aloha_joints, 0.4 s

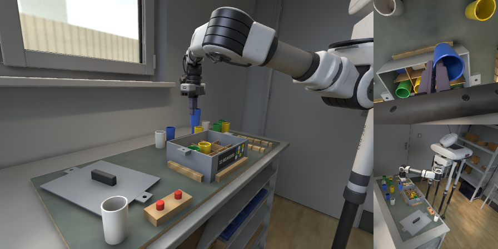R joints -39 106 89 101 73 86 -45, 731 -117 190, -1 -4 -100, -29 -96 4, 4. Torso joints 658. Base. Camera 423 621 315, 40 -89 -22, -91 -42 4
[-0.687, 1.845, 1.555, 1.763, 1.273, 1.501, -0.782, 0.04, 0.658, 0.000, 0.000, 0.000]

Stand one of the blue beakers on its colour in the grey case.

[-0.967, 1.859, 1.474, 2.044, 1.240, 1.495, -0.794, 0.00, 0.658, 0.000, 0.000, 0.000]
